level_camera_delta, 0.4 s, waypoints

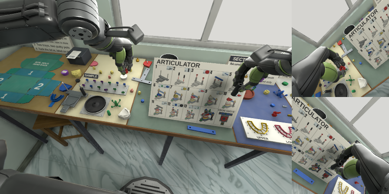R 316 307 302, 0 100 0, 8 0 100, 8, tips 14 35 124, 24 59 126, 7 57 125, -10 43 56, -22 42 51. L -71 279 356, 0 100 1, -33 1 -94, 10, tips 14 -35 124, 24 -58 125, 6 -60 125, -10 -43 56, -22 -42 51. Base. Camera 563, 0 77 64, 100 0 0

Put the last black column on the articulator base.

R399522513500489500492t502508498i498494498m500498499r500500501l500500500 L500500500500500500490t501489497i499505498m501506498r500500500l500500500 B500500500
